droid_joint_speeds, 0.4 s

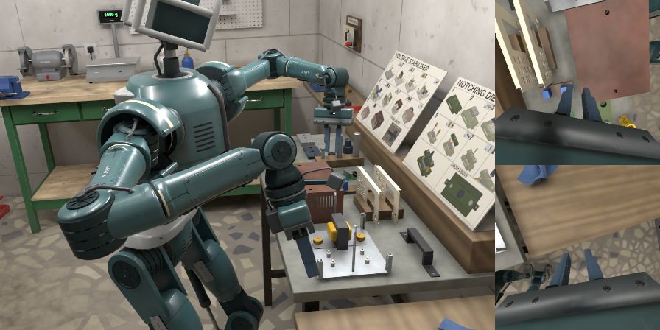R joints 80 74 -68 119 -104 92 22, 444 -354 1051, 33 -11 -94, 31 -93 21, 27. L joints 112 78 -110 118 -77 82 -53, 375 313 1013, 1 -20 -98, -100 2 -2, 18. Torso joints 419. Base. Camera 576 -1027 1524, -31 87 -38, 95 32 -4

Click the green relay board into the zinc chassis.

[0.00, 0.00, 0.00, 0.00, 0.00, 0.00, 0.00, 0.75, -0.06, 0.58, 0.15, -0.39, -0.03, 0.08, 0.00, 0.83, 0.001, 0.000, 0.000, 0.000]
